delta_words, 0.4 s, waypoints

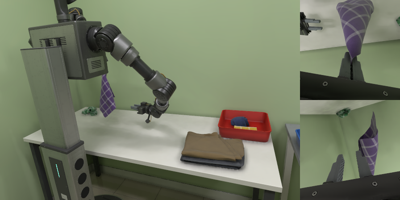R -155 486 1422, -80 -1 60, -60 0 -80, 27. L -335 226 1494, 26 94 23, -66 0 75, 2. Base. Camera 636, -2 30 95, 100 8 0

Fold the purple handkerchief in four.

R left 64 up 40 away 38 tipaway 1 ccw 5 tipleft 2 L right 0 close 2 B500500500
